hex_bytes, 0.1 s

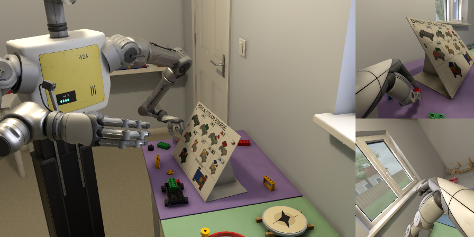R -115 324 721, 85 25 47, 52 -17 -84, 104, tips 9 -10 133, 25 112 135, 7 113 135, -11 113 131. L -21 831 1649, 24 80 -55, -93 35 11, 4, tips 16 -34 135, 18 -61 136, 7 -48 73, -11 -44 65. Base. Camera 879, -1 40 92, 100 4 0

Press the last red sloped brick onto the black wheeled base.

8008008008008008000008008008008008008008008008008008008007F8802808800800800FFF800800800800800800800800800800800800800800800
